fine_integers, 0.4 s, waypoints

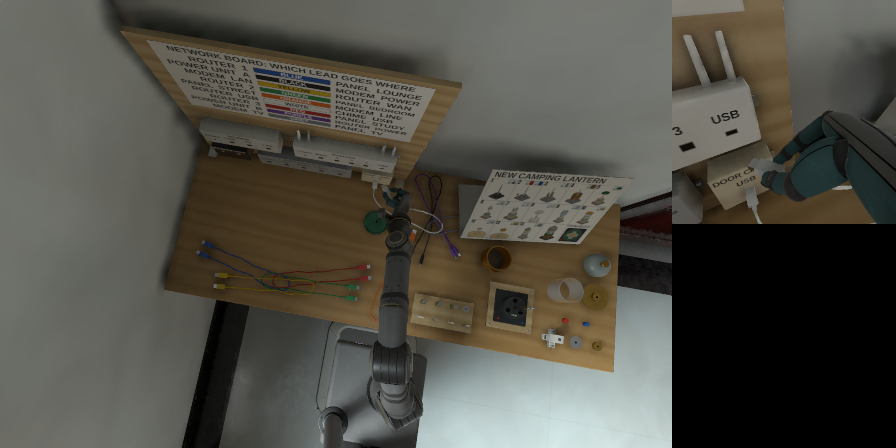R 645 114 191, 50 56 -66, 72 -69 -5, 4, tips 14 27 104, 13 49 105, 5 38 53. Base. Camera 294 230 1356, 19 2 -98, 18 -98 1
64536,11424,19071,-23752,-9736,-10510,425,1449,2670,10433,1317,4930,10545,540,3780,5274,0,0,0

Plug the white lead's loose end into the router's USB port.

62454,13282,19597,-26264,-5218,-11845,0,1582,4504,9745,1657,3094,9750,537,3782,5265,0,-8,1
